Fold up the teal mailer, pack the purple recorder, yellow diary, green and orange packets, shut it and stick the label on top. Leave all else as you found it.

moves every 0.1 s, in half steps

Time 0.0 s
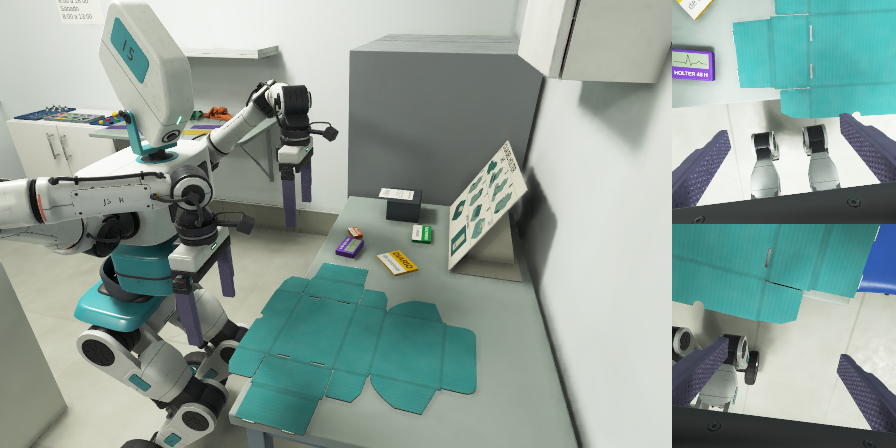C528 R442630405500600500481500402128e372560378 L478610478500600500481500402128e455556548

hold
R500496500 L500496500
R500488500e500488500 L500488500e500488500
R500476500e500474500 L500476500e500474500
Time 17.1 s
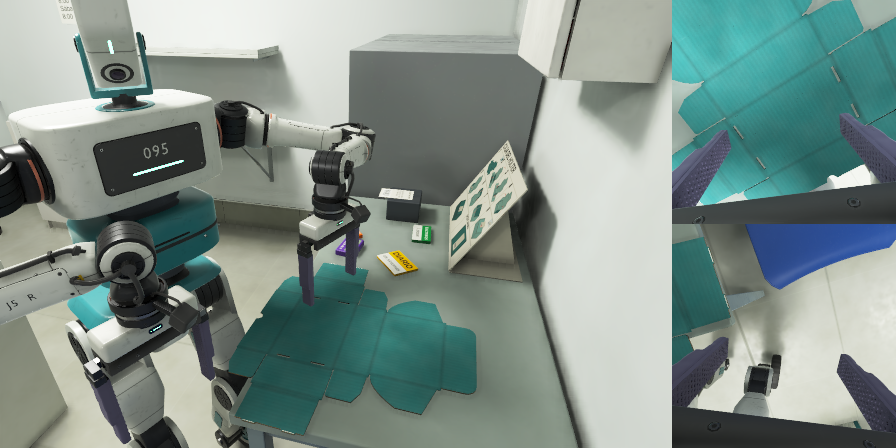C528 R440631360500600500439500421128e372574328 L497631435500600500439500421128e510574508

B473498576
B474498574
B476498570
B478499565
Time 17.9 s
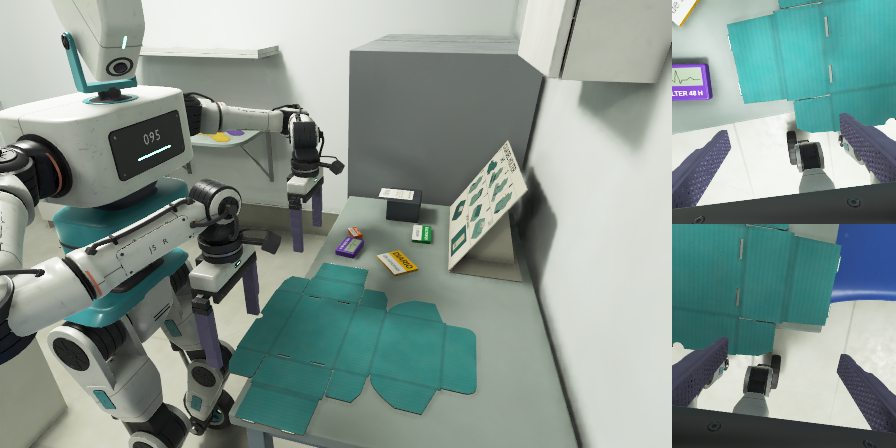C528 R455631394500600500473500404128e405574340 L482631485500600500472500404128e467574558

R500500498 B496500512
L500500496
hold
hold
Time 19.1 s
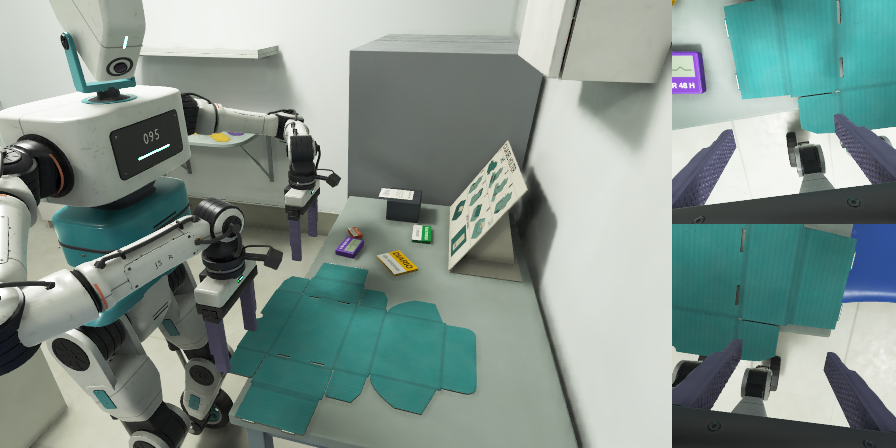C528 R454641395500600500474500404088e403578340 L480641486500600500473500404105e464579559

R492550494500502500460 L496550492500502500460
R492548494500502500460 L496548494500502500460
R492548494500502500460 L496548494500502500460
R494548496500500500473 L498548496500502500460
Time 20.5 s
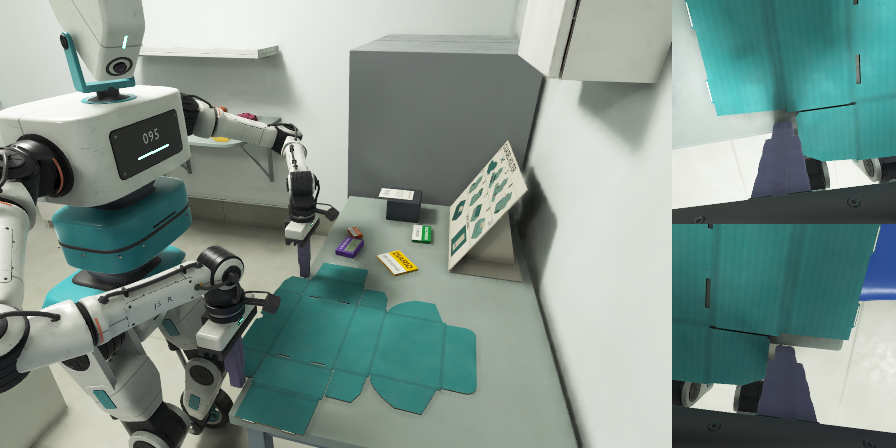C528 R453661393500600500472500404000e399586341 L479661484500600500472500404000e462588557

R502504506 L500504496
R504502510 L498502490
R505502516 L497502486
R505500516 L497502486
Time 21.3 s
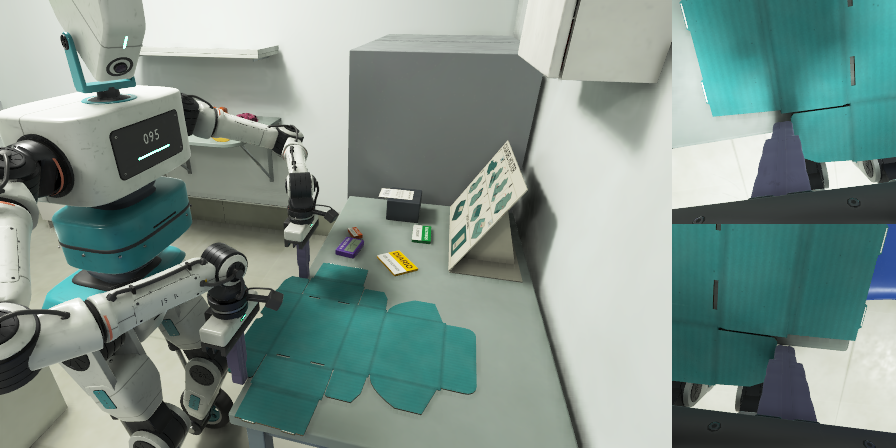C528 R453660395499600499472499404000e401587342 L479660482500600502472502404000e463588555

R503468512 L497468486
R503468514 L497470486
R502488502e498488494 L498490498
R496512490 L502512510
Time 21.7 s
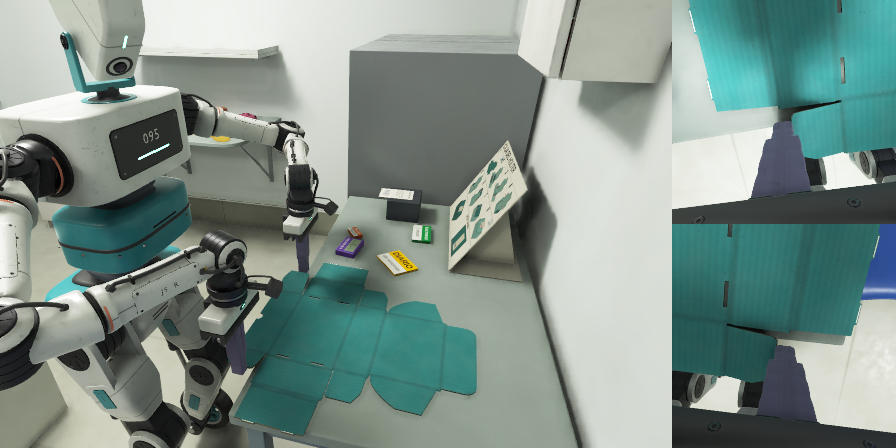C528 R453655396499600499472499404000e402584342 L479655481500600502472502404000e464585555

R497528488 L503526514
R498530492 L504528508498500500500
R500518502508500498500 L500518496492500502500
R503502512516500495500 L495504488484500505500
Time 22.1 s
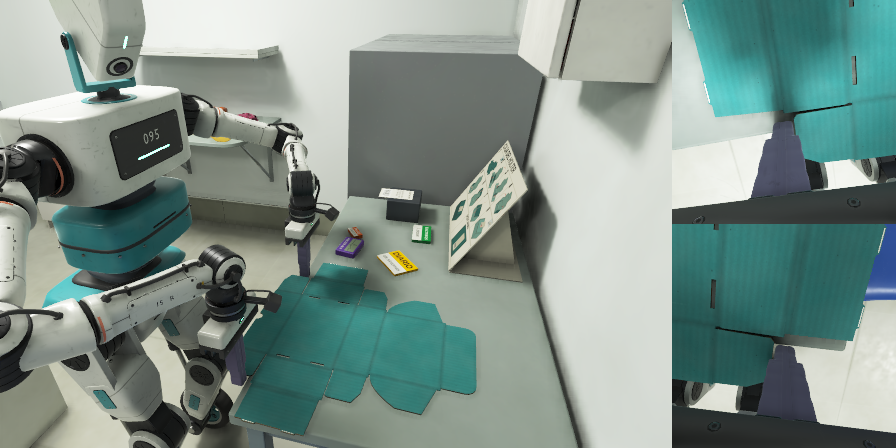C528 R453660394500600501472500404000e399586341 L479660483500600499472499404000e462587557

R505488516522500491500 L495488486476500507500
R503480516528500491500 L495480486472500509500
R505474520530500491500 L493474480470500509500
R507474528528500491500 L491472472472500507500
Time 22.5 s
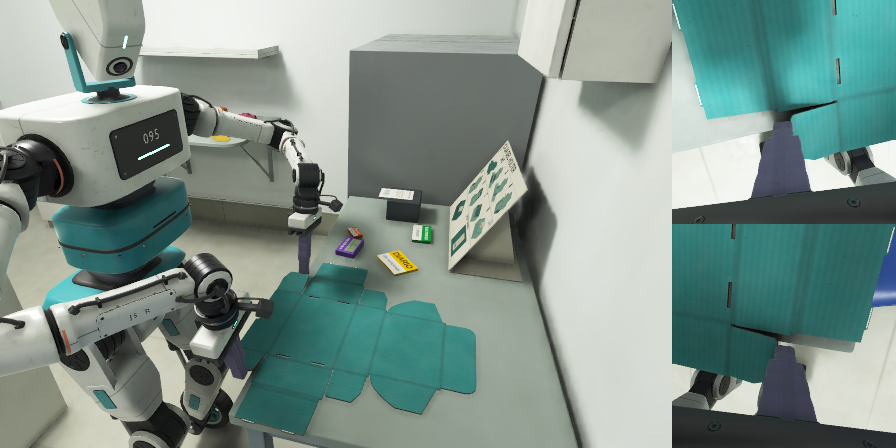C528 R454657396506598520473521406000e391584337 L478657481494598480473479406000e457586565

R514470549524500493500 L486470451478500507500
R521470571518500495500 L479472429482500505500
R528482589512500495500 L476484411486500503500
R524492575504500498500 L480494425e529508449
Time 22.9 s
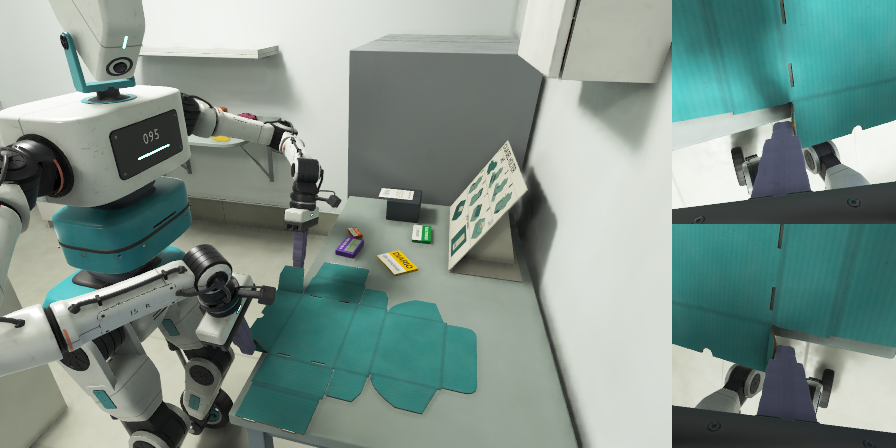C528 R457651408509594532474533410000e394586338 L475652469490594468474466409000e459588562

R521504569 L479504431e527512445
R519520563e547518530 L481518437
R514532551 L484532451
R508536534 L490536465
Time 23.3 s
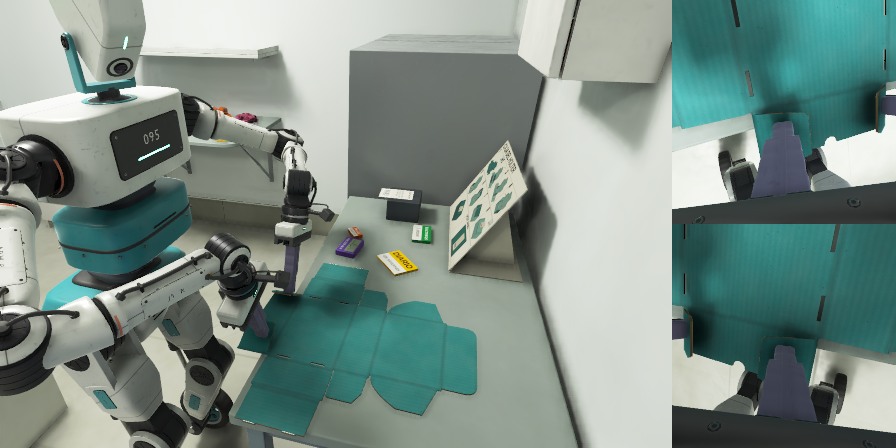C528 R461655422509594532474534410000e404590345 L471655456490594468474466409000e463591551

R503526516 L495524484
L498508494
hold
hold
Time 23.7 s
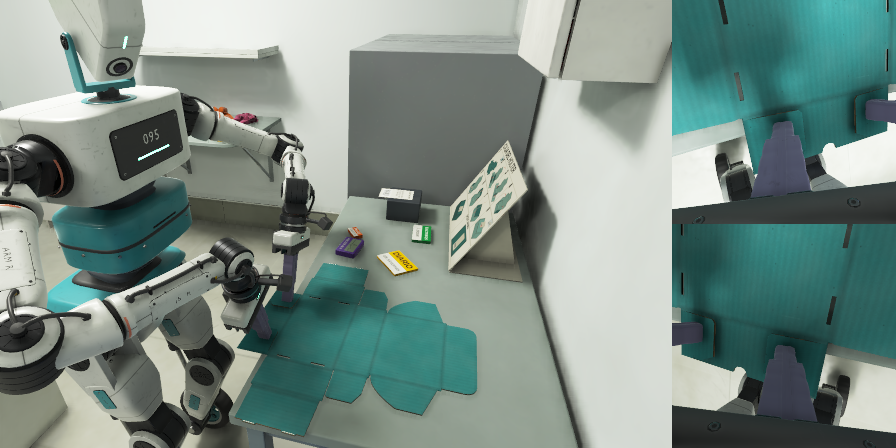C528 R462658424509594533474534410000e405592346 L470658454490594467474466410000e463593549

R510464466 L525462521
R521428433 L554428543
R542430414498500500500 L582430548502500500500
R561456407496500502500 L600456545506500498500
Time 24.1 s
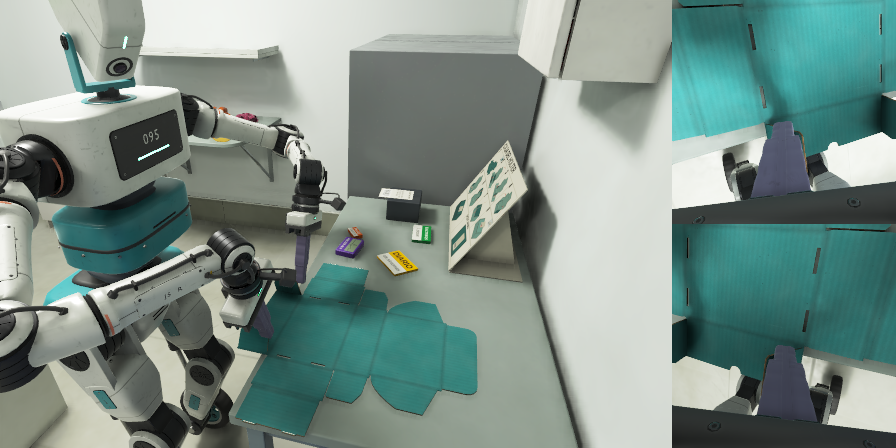C528 R466647412510594532474533409000e402585342 L480647461491594468474466409000e464587554

R575482406488500505500 L614482540514502497500
R581500408476500507500 L618502534524500493500
R586514412468500508500 L619516528531500489500e536468424
R586526416463500510500 L617526524535500488500
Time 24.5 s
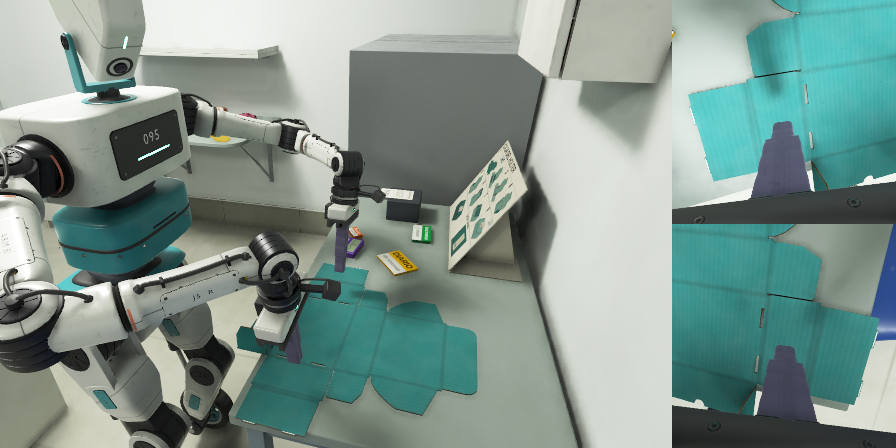C528 R484646392505598518473519406000e413581347 L506646468494598482473481406000e470581544

R582546428468500508500 L609544517531500489500
R573560444476500505500 L590560508524500491500
R544542468484500501500 L554542503514500493500
R517514489 L518514501
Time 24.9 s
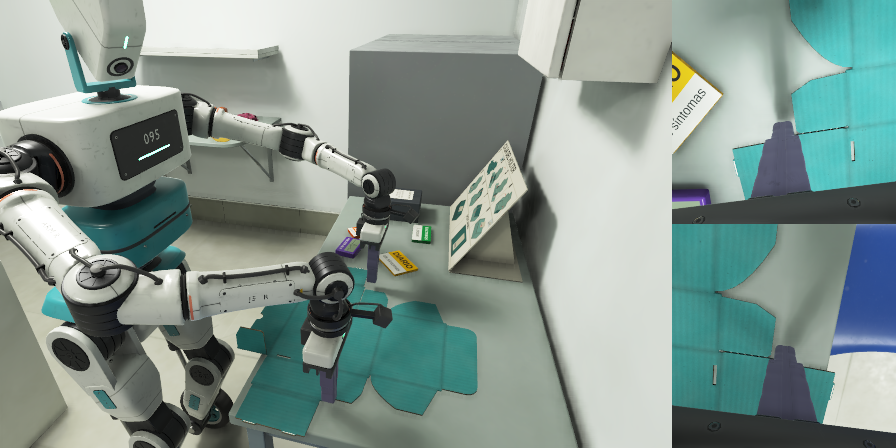C528 R498656380499600501472501404000e426581361 L524656471498600500472499404000e473580525

hold
L500502500
hold
hold
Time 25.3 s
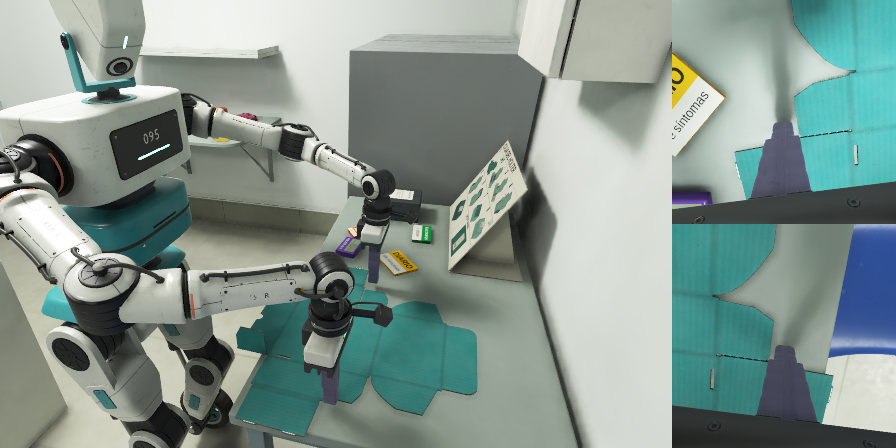C528 R498656380500600500472500404000e426581361 L524656471500600500472500404000e473580525

hold
R500522500e500502502 L500520500
R500540500 L500538498
R502530504 L498530494
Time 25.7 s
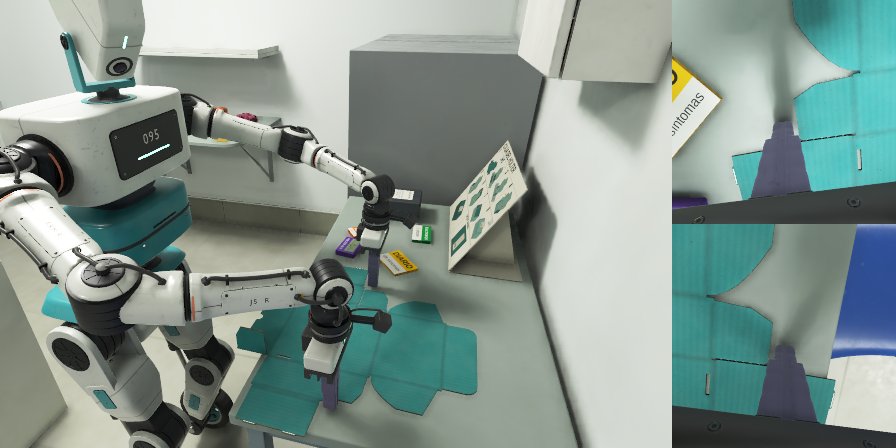C528 R498660380500600500472500404000e426582361 L524660471500600500472500404000e472582524

R504508510 L498508490
R505502512 L497502486
R505502512 L497502486
L496502490
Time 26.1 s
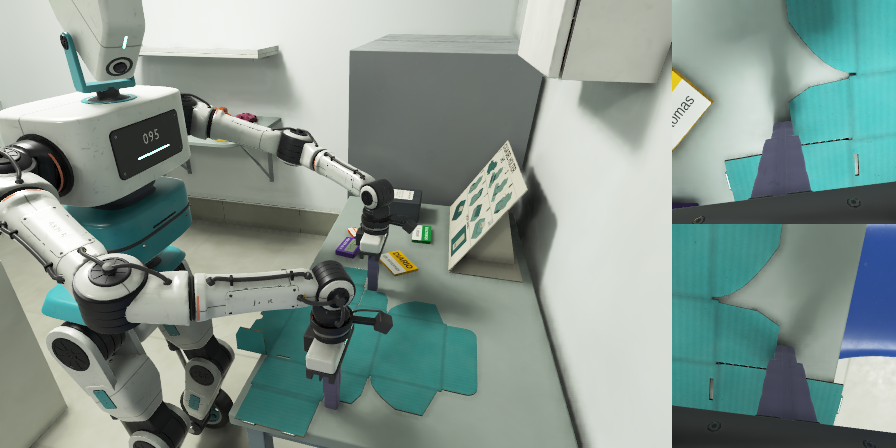C528 R499661381500600499472499404000e427583363 L524661469500600501472501404000e472583522

R502500508 L498500494
R504490508 L496490492
R504478510 L496478492
R503468514 L497468488
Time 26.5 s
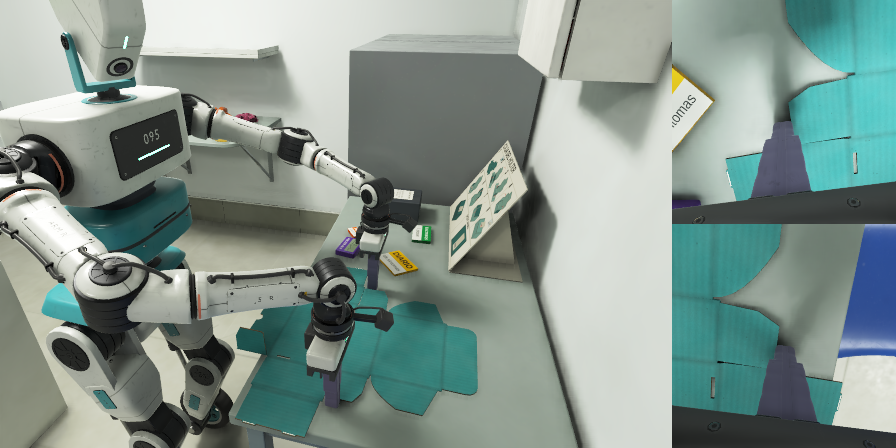C528 R499659381500600499472499404000e427582363 L524659469500600501472501404000e472582522

R503468514 L497468486
R502488502 L500488496
R499512488 L502512510
R495528486 L503528514
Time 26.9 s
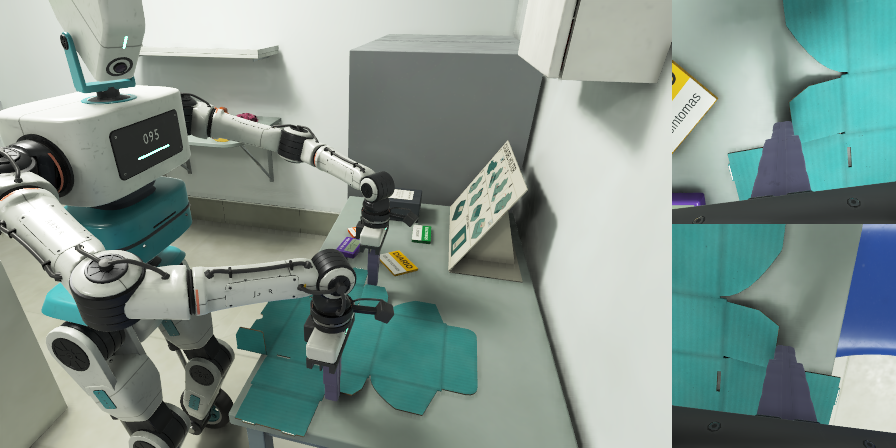C528 R499657381500600499472499404000e427581362 L524657469500600500472500404000e473581523

R498530492502500500500 L504530508498500500500
R500518504508500498500 L498518496492500502500
R503504512516500495500 L495504488486500505500
R505488514522500493500 L497488484478500507500
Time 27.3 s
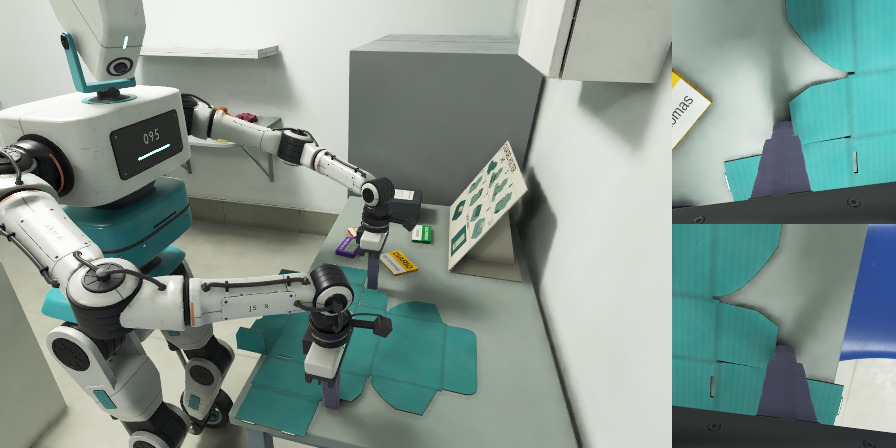C528 R499660381501600506472506404000e425584361 L524660469498600495472495404000e472584525

R505480516528500491500 L497478484472498509500
R507474522531500489500 L495474480470500509500e496500536
R509472528528500491500 L491474474472502507500
R514470549524500493500 L486470451476500507500
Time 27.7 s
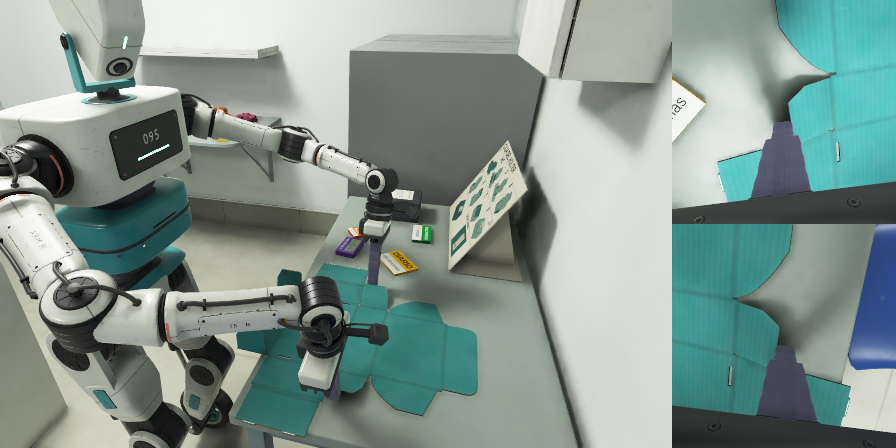C528 R499655383507597525473526407000e420585356 L523655467493597476473475407000e471584532

R520472573518498495500e511496511 L477472429482500505500
R525482593512498497500 L472482409488502503500
R522496575 L480496423
R521504569 L479504429
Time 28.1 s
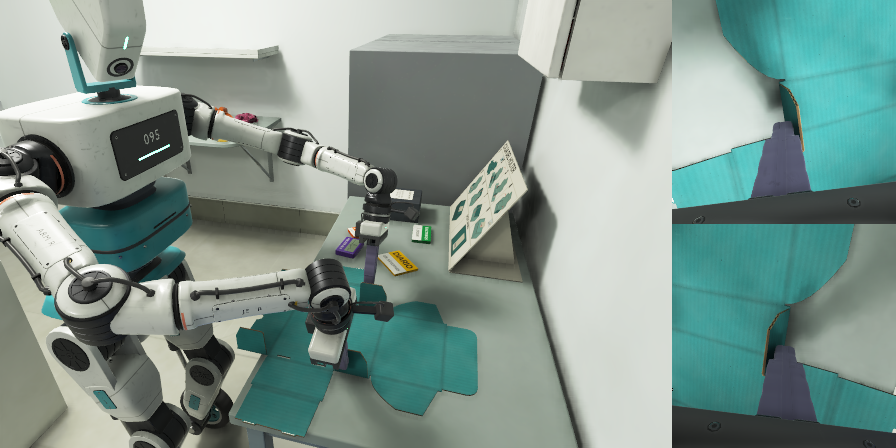C528 R504651399509594533474534410000e424584360 L519651452490594468474466410000e472584526

R519518563 L481520437
R514532551 L486534451
R510538535 L492536466
R505524518 L495524482
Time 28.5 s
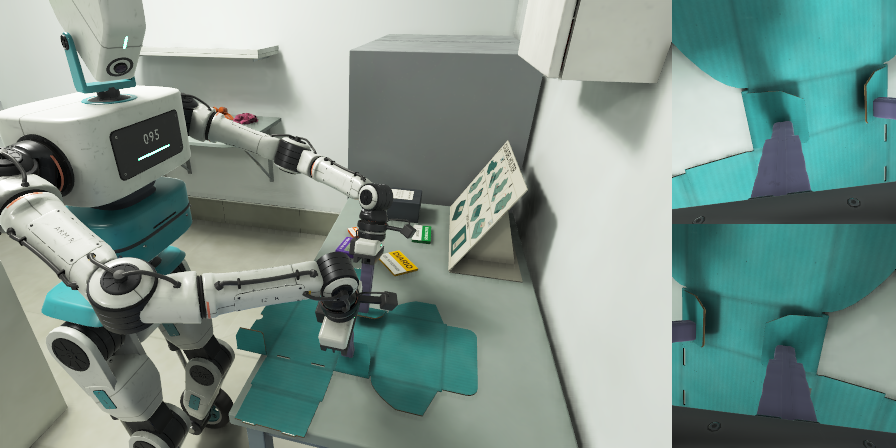C528 R507657410509594533474534410000e428587368 L516657441490594468474466409000e471587517

R502508506
hold
hold
R481464477498494500540 L500484508
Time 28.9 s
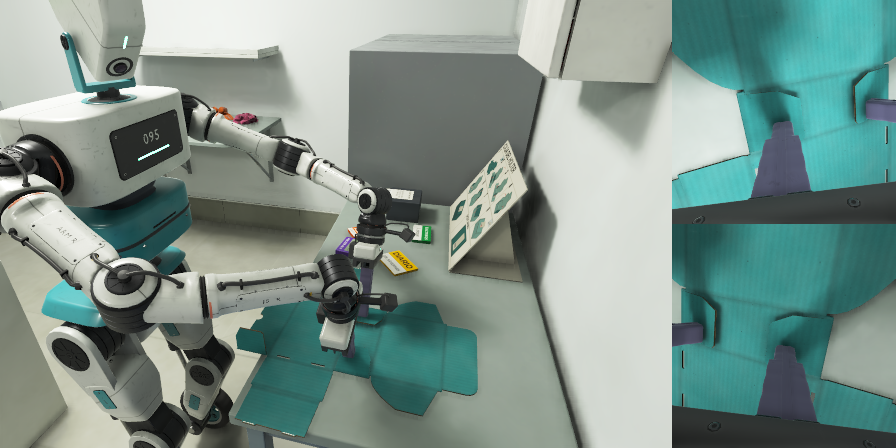C528 R506657410509594533474534409000e429588368 L515658440490594468474466410000e470587516

R462426454494484498540 L497468514
R446422449486470495540e469458436 L495460516e509480528
R432442459480456495540 L489462513502500500500
R428454466478448495540 L482470509506500498500
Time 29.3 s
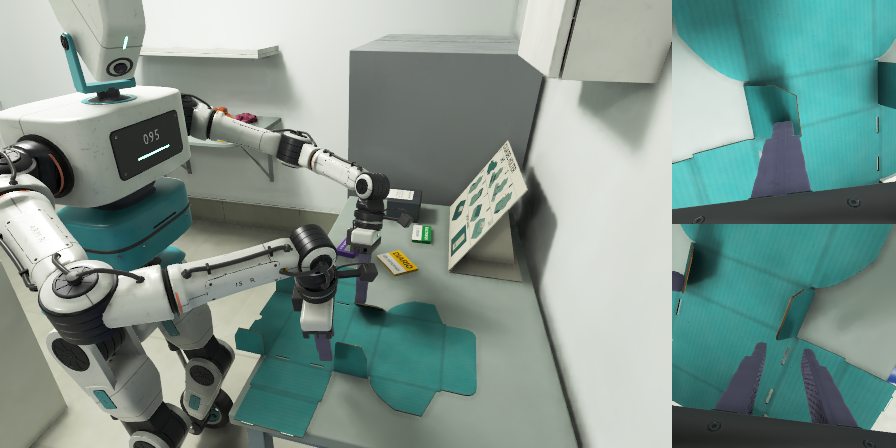C528 R494643400506597523500523403052e422581356 L514650443491595469474467409000e472584522

R431460475478444495540 L470480501510500496500
R438476495484442495540 L462488496514500497500
R443492513492442498540 L460494494514500497540
R447500523494442500526 L460502494514500497540
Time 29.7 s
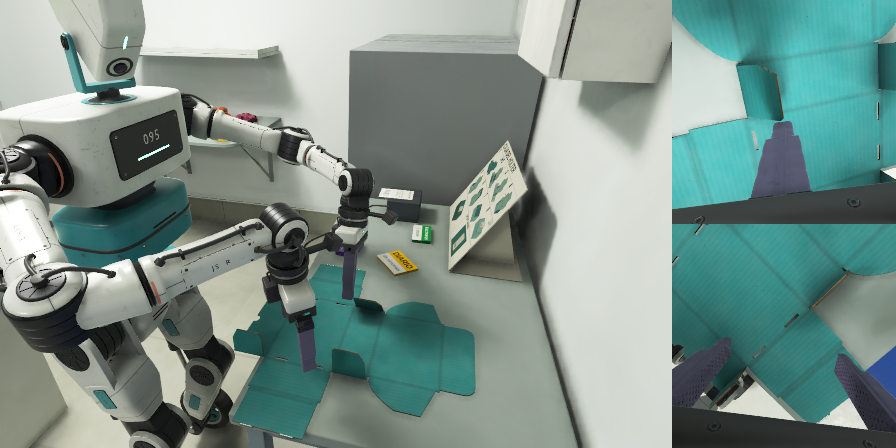C528 R481639400502599515541513410128e417578350 L506647442494597478473477406000e472582523

R449502528494442498500 L460508492514500497540
R449502528496442498500e494494494 L462512492516500497540
R449504528496442500500 L462516494516500497540
R451502528496444498500 L462518494514500497540
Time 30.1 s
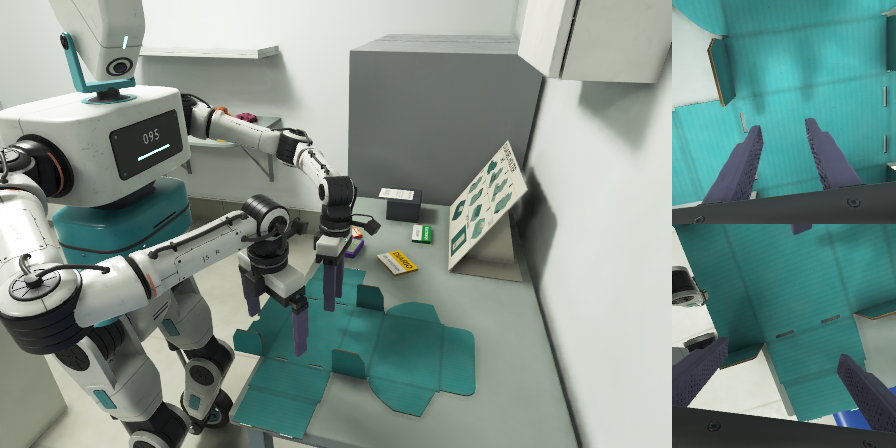C528 R470639406498599511576509436128e416577348 L497650441497599490473489404061e472582519

R451502528494444498500 L464520494514502497534
R451502528494442498500 L462518492514502497500
R455502526496446500500 L466516494514500497500
R471502517498468500500 L478510497
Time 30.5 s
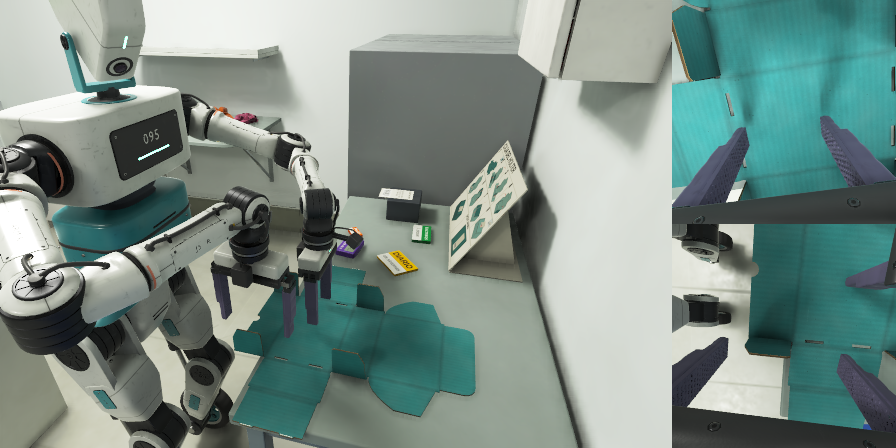C528 R460639412497600507595505471128e416577349 L490654440500600500472500404084e471583513

hold
L500500500500500500500
hold
R500502498500500500500 L500504500
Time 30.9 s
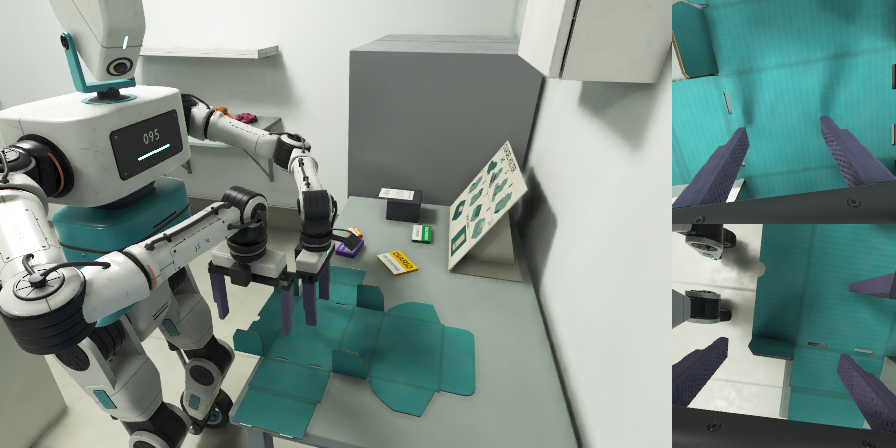C528 R460640412497600507596505472128e416577349 L490654440500600500472500404084e471583512

R496518494 L494522496
R493538488 L488540491
R496546492 L490548494
R500544496 L498546498
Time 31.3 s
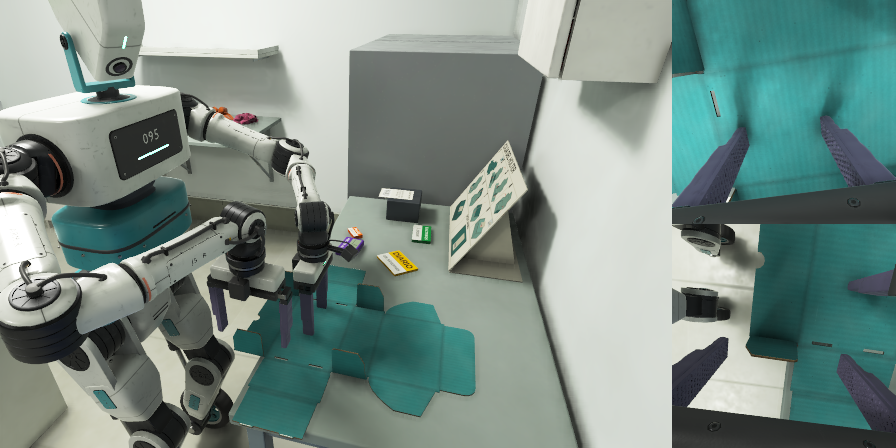C528 R459646411497600506596505472128e414580348 L488660438500600500472500404084e470586511

R502544500 L500540500
R508542496
R518528495
R524512493500498500500
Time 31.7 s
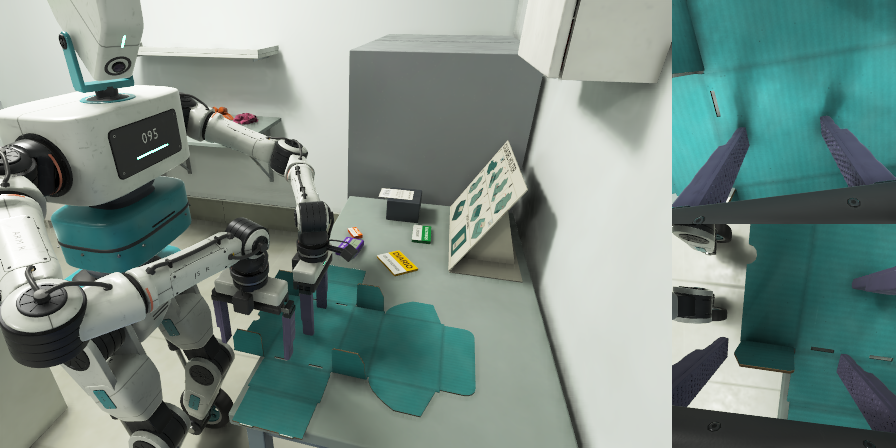C528 R460654410497600506596505472128e413583349 L488660438500600500472500404084e470587511

R524496495500498498500
R520484495498500494500e504482496
R516478495498500492500e500478492
R520474493498500490500e498486494
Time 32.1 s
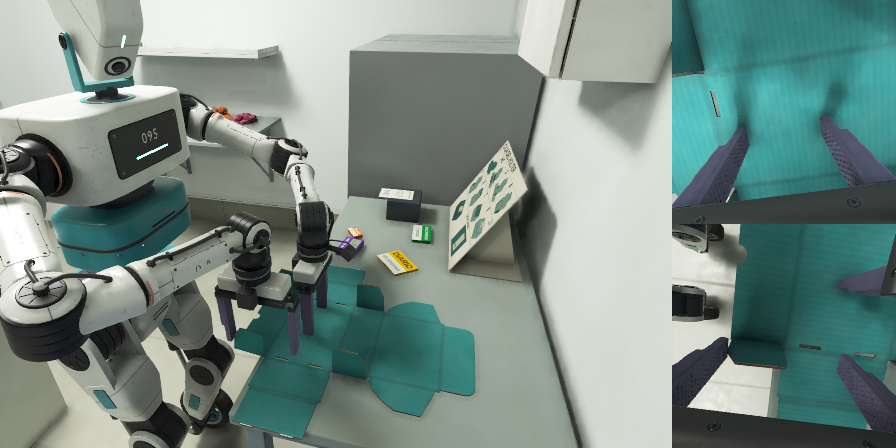C528 R463650410501600505596500473128e414581349 L488660438500600500472500404084e470587511

R524474491497500488500
R528472491497500488500
R535470490497500486500
R539472488495500484500
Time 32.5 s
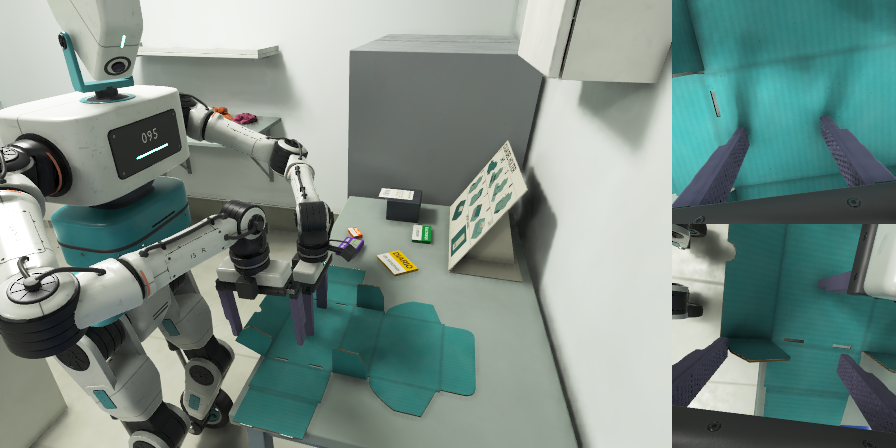C528 R467644409510599503596491474128e414579348 L488660438500600500472500404084e470587511

R543474486495502482500
R549478484495502482500
R551490482
R555500483
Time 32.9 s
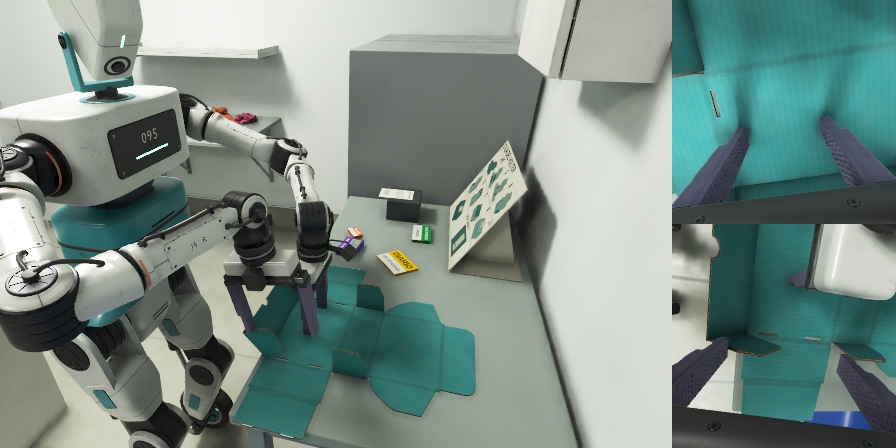C528 R475639406518598500595483474128e415576348 L488660438500600500473500404084e470587511

R555510483
R553518483
R545522484
R539522486
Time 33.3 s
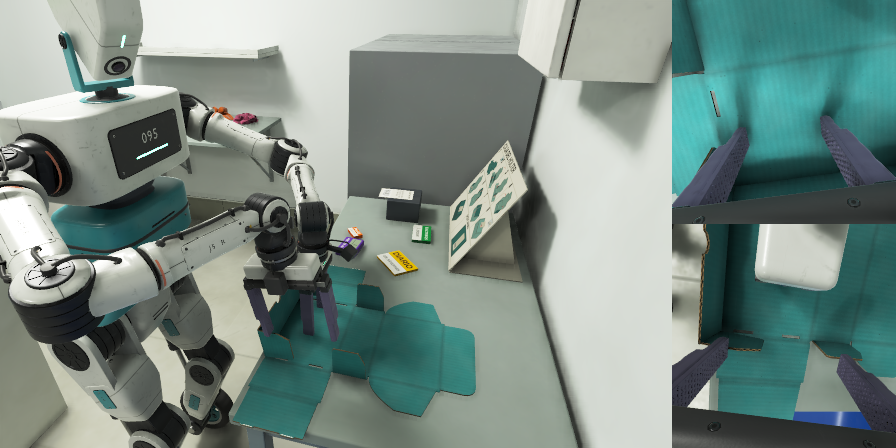C528 R484640404517598501595483474128e419576351 L488660438500600500473500404084e470587511

R549504484502500506500
R561488479503500514500
R577490478503500514500
R575508480504500510500
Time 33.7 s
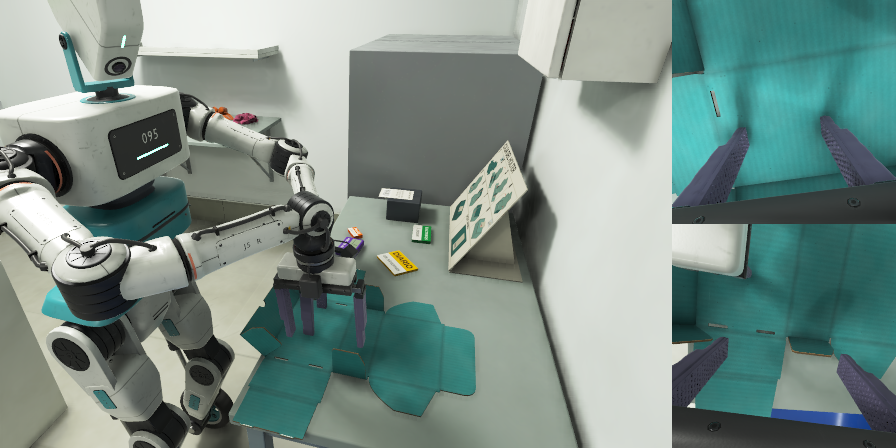C528 R497638400507600503596494473128e427574359 L488660438500600500472500404084e470587511

R549512486
R520506493
hold
hold
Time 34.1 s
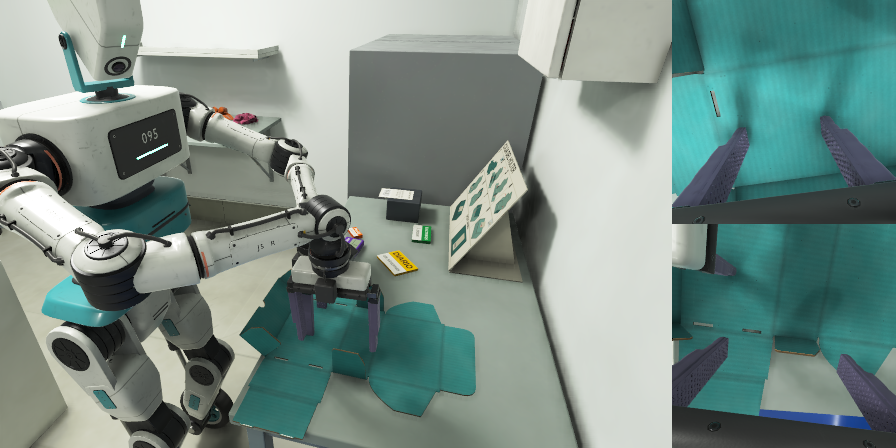C528 R501639399507600504596495473128e430574363 L488660438500600500472500404084e470587511

hold
hold
R506506498
R508508496
R508508496
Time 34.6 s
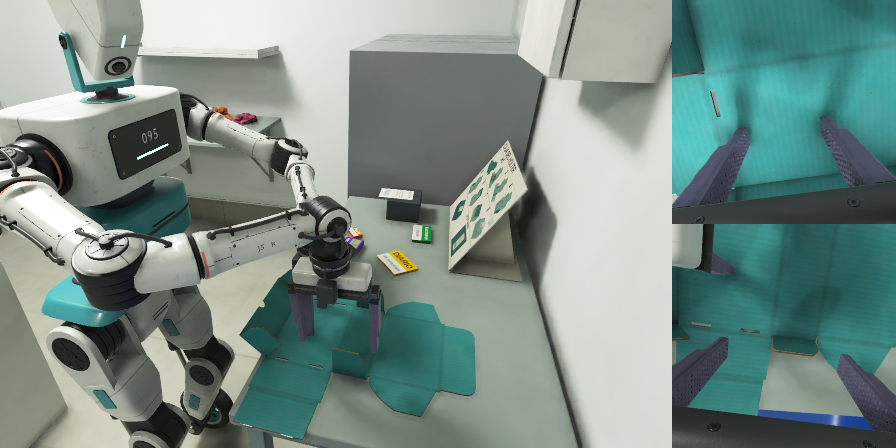C528 R502639399507600504596494473128e430574363 L488660438500600500472500404084e470587511

hold
hold
R504524500
R502546500e500510502
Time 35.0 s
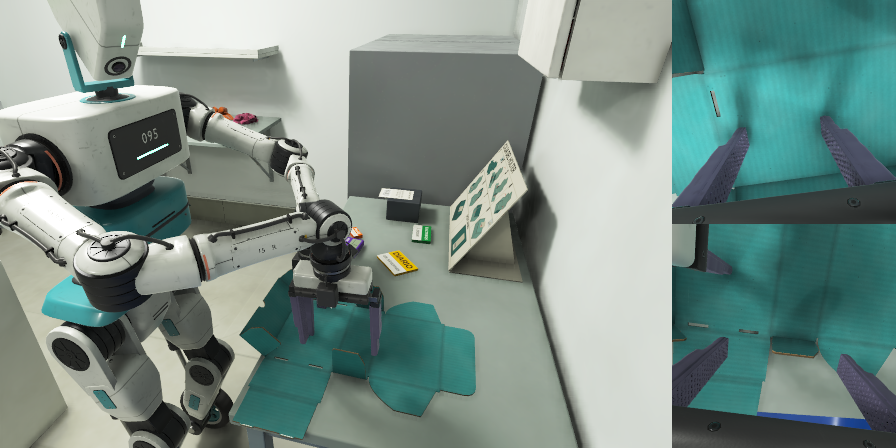C528 R502642399507600504596494473128e430575364 L488660438500600500472500404084e470587511

R500570500
R498578498
R490556502
R482522505
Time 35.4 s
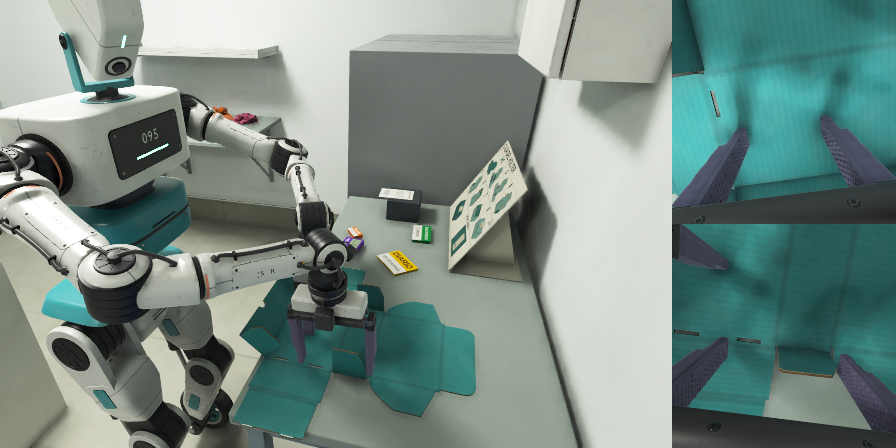C528 R500654399507600504596494473128e429580364 L488660438500600500472500404084e470587511

R484498505502500504500
R488488501502500508500
R486482505503500512500
R484478505503500512500
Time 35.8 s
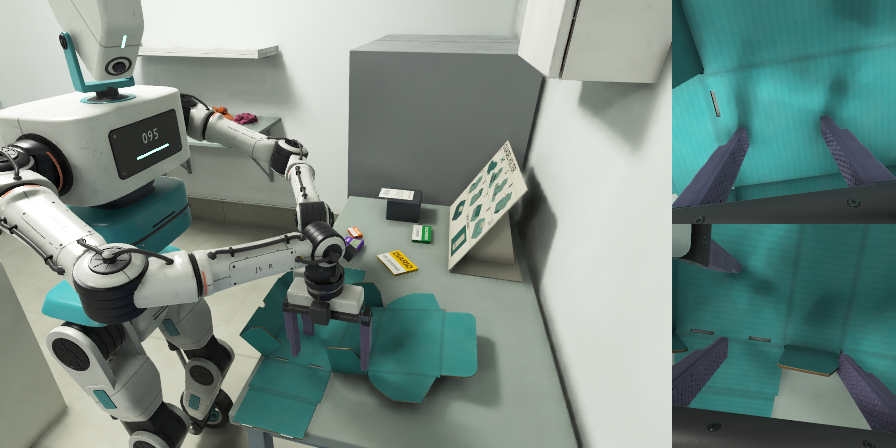C528 R497650400503600505596499473128e428579363 L488660438500600500472500404084e470587511

R480478507503500514500
R476476507503498516500
R472476509505498518500
R467478510507500520500
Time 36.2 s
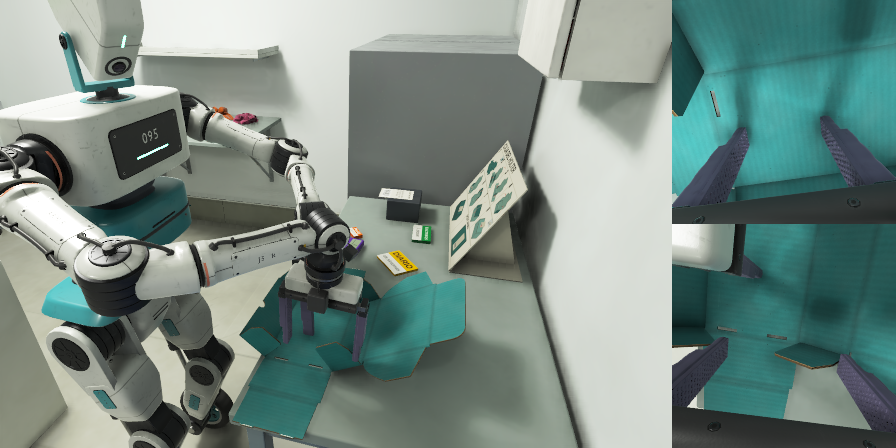C528 R493645401495600507596507473128e429577364 L488660438500600500472500404084e470587511

R463480510507500520500
R459484510505498520500
R455494512
R453504512
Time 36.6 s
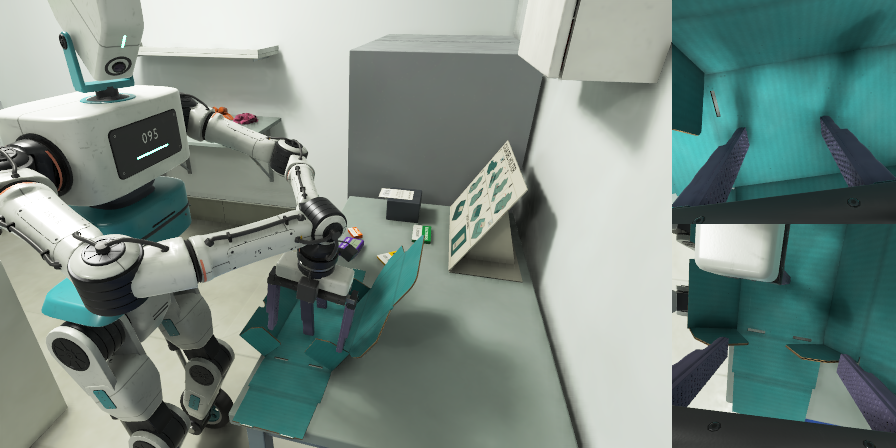C528 R486640403486599509595516473128e429575362 L488660438500600500472500404084e470587511

R451512512502500508500
R453518512e483508481
R459522510 Le498506500
R466526506502498506500
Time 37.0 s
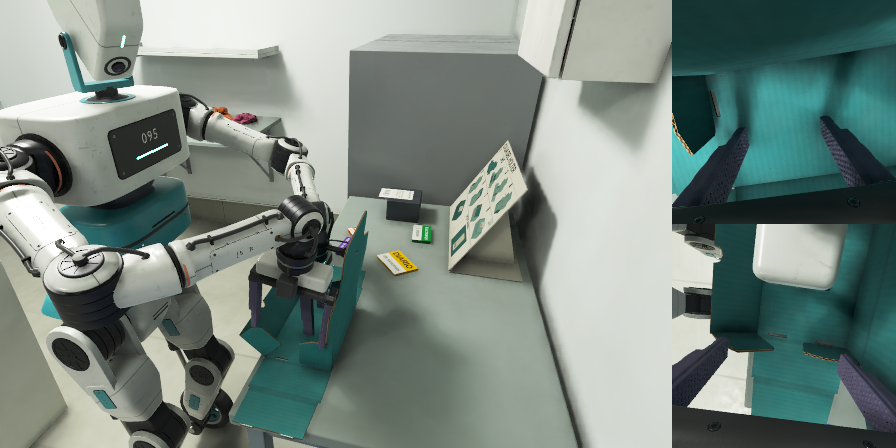C528 R477640406487599509595515473128e424576357 L488660438500600500472500404084e470586511

R476534503498498494500
R484540501495500484500
R492532500496500494500
R516530493500500500489
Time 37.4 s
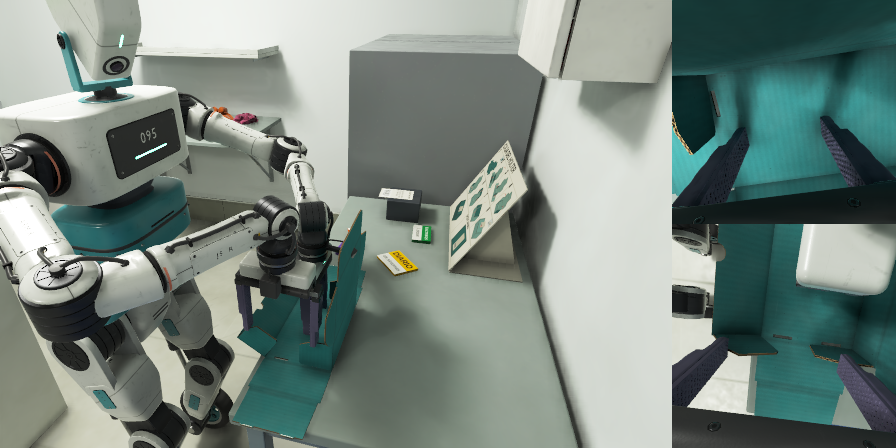C528 R474642407496600507596506473128e420578353 L488660438501600500472500404084e470585510

R525528489
R522530491500500502478
R520532491
R518534491498500498488
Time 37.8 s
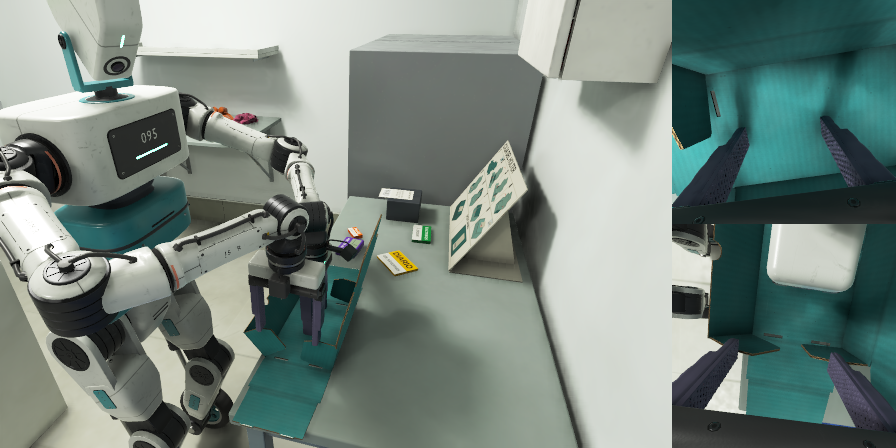C528 R477641406496600507596506473095e422577354 L488660438501600500472500404084e470585510

R516536491498500498500
R514536493496500496487
R512538493496500496500
R510538493498500494488
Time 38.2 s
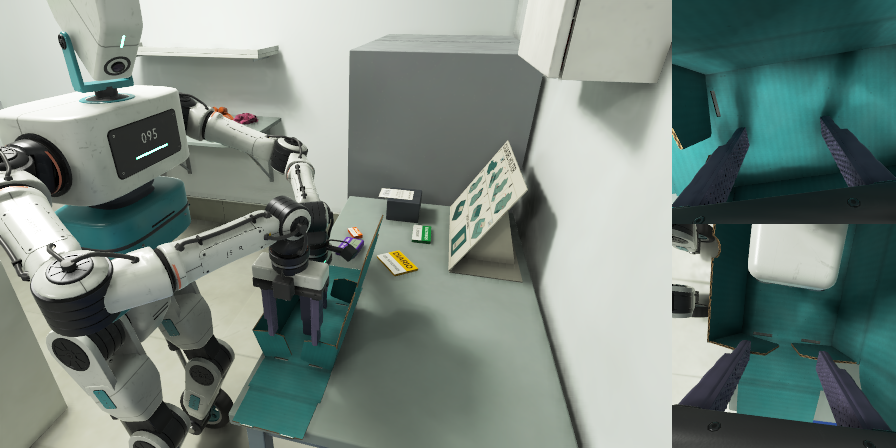C528 R480642405500600506596502473067e422577355 L488660438501600500472500404084e470585511

R506540494498500496500
R504538494498500498488
R500540496
R498538496
